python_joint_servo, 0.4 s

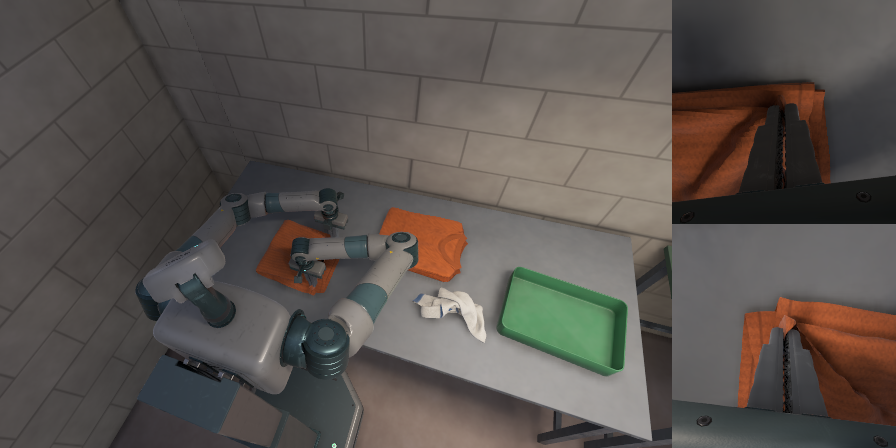R joints 71 17 -101 121 -114 86 -70, 405 -6 51, 0 0 -100, 5 100 0, 3. L joints 71 10 -87 77 71 -85 65, 634 -19 50, 0 0 -100, -5 -100 0, 4. Torso joints 773. Base. Camera -121 -423 1342, 52 26 -81, 32 -94 -10
right.servo_j([1.246, 0.302, -1.758, 2.114, -1.991, 1.499, -1.229])
right.gripper.move(0.003)
left.servo_j([1.236, 0.169, -1.524, 1.350, 1.245, -1.488, 1.133])
left.gripper.move(0.004)
torso.move(0.773)
base.move(0.000, 0.000, 0.000)

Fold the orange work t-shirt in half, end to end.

right.servo_j([1.230, 0.350, -1.748, 2.148, -2.026, 1.450, -1.244])
right.gripper.move(0.001)
left.servo_j([1.248, 0.124, -1.549, 1.306, 1.233, -1.529, 1.142])
left.gripper.move(0.002)
